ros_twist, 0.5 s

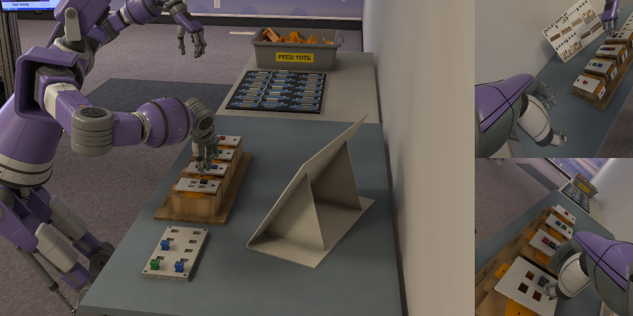R 454 -204 122, 0 0 -100, 24 97 0, 26, tips 15 26 124, 24 68 125, 6 68 125, -10 41 66. L 425 358 317, 0 0 -100, -77 64 0, 48, tips 15 -15 125, 24 -78 125, 6 -79 125, -10 -40 67. Base. Camera 441 -1828 843, 6 92 -39, 100 -7 0

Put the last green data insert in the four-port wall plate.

right_twist: {linear: {x: -0.032, y: -0.088, z: -0.006}, angular: {x: 0.02, y: -0.01, z: 0.00}}
right_gripper: {position: 0.027}
right_thumb: {thumb_x: 0.000, thumb_y: 0.000, thumb_z: 0.000}
right_index: {index_x: 0.000, index_y: 0.000, index_z: 0.000}
right_middle: {middle_x: 0.000, middle_y: 0.000, middle_z: 0.000}
right_ring: {ring_x: 0.000, ring_y: 0.000, ring_z: 0.000}
left_twist: {linear: {x: 0.000, y: 0.000, z: 0.000}, angular: {x: 0.00, y: 0.00, z: 0.00}}
left_gripper: {position: 0.048}
left_thumb: {thumb_x: 0.000, thumb_y: 0.000, thumb_z: 0.000}
left_index: {index_x: 0.000, index_y: 0.000, index_z: 0.000}
left_middle: {middle_x: 0.000, middle_y: 0.000, middle_z: 0.000}
left_ring: {ring_x: 0.000, ring_y: 0.000, ring_z: 0.000}
cmd_vel: {linear: {x: 0.000, y: 0.000}, angular: {z: 0.000}}
